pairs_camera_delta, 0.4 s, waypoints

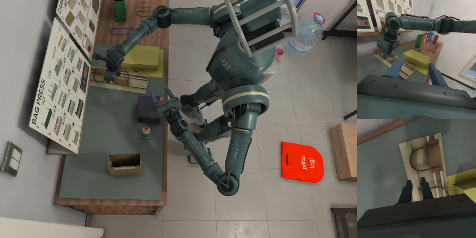R -357 -207 1356, -38 34 86, 11 -91 41, 23. L -88 -128 1202, -43 -80 42, 90 -34 28, 64. Base. Camera 1259, 12 -39 -91

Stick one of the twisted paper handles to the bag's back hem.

R: position x=-1 y=+13 z=+30 rotation rx=-0.1 ry=-0.5 rz=-0.5 | L: position x=+0 y=+0 z=+0 rotation rx=-0.2 ry=+0.1 rz=-0.1 | base forward=+0 left=+0 turn_left=+0.0
